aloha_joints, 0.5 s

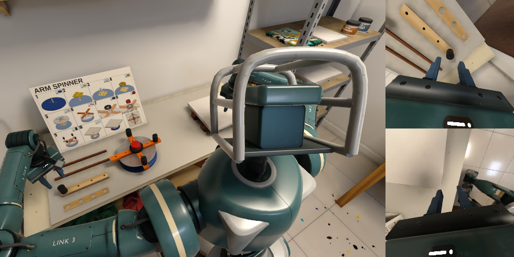R joints 96 61 -77 116 -79 105 125, 390 -257 189, -1 0 -100, -92 -38 1, 34. L joints 89 76 -86 88 -90 94 -137, 439 481 106, -1 0 -100, -51 86 1, 42. Torso joints 341. Base. Camera -115 267 771, 59 -38 -71, -50 -87 5
[1.558, 1.327, -1.497, 1.544, -1.576, 1.642, -2.394, 0.38, 1.670, 1.057, -1.345, 2.024, -1.377, 1.829, 2.176, 0.31, 0.341, 0.000, 0.000, 0.000]

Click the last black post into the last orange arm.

[1.515, 1.334, -1.511, 1.553, -1.590, 1.577, -2.395, 0.38, 1.671, 1.057, -1.346, 2.024, -1.377, 1.829, 2.176, 0.31, 0.341, 0.000, 0.000, 0.000]
